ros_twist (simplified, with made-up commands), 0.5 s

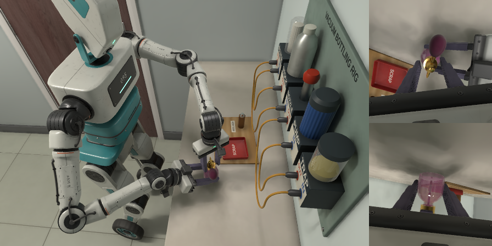R 504 -97 30, 67 57 -47, -65 76 0, 60. L 503 -99 91, 0 0 -100, -70 -72 0, 50. Base. Camera 641 -683 1012, -25 62 -74, 95 29 -8

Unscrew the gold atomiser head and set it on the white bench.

right_twist: {linear: {x: 0.000, y: 0.000, z: 0.000}, angular: {x: 0.00, y: 0.00, z: 0.00}}
right_gripper: {position: 0.046}
left_twist: {linear: {x: 0.000, y: 0.000, z: -0.004}, angular: {x: 0.00, y: 0.00, z: 0.00}}
left_gripper: {position: 0.022}
cmd_vel: {linear: {x: 0.000, y: 0.000}, angular: {z: 0.000}}
